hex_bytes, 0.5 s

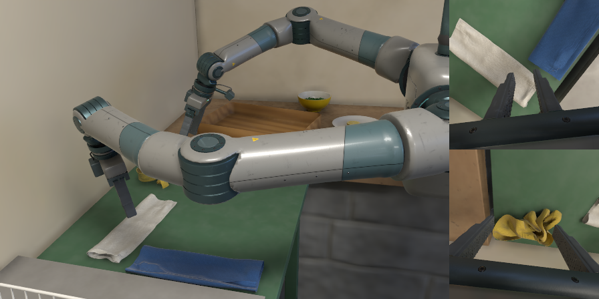R -147 555 1410, -36 93 11, -28 0 -96, 110. L -258 559 972, 12 97 20, 40 13 -90, 34. Base. Camera 694, -2 39 92, 100 4 0

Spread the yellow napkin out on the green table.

800800800800800800248A1F7327A37BE9FC4ABBB5800800800
